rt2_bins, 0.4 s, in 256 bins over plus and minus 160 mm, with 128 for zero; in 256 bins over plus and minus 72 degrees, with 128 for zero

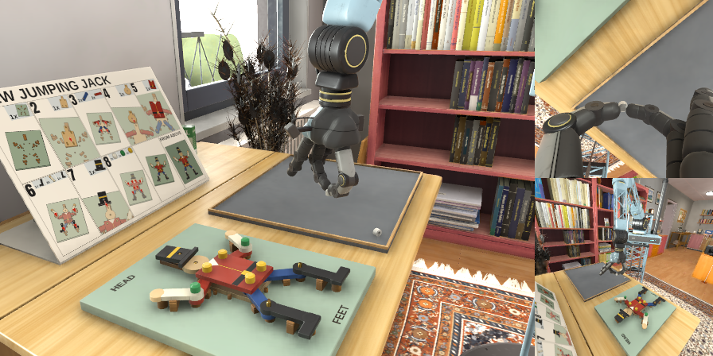R 592 -160 91, 1 -4 -100, 11 -99 4, 8, tips 0 -18 158, 30 115 165, 0 13 160, -30 116 164. Base. Camera 931 579 421, -25 -90 -35, -96 28 -1

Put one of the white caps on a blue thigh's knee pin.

0 167 183 133 128 128 128 247 128 128 128 128 128 128 128 128 128 128 130 126 128 128 128
